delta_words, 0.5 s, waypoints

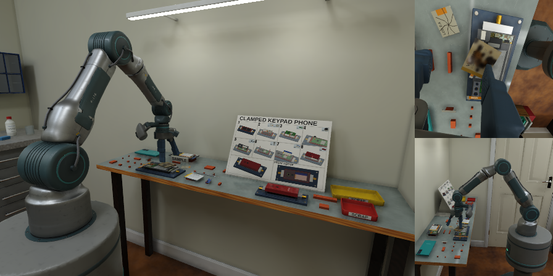R -212 349 1087, 0 100 -8, -57 -6 -82, 85. Base. Camera 405, 0 22 98, 100 -1 0

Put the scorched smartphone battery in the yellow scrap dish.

R away 17 tipaway 7 cw 30 tipleft 2 close 6 B500500500
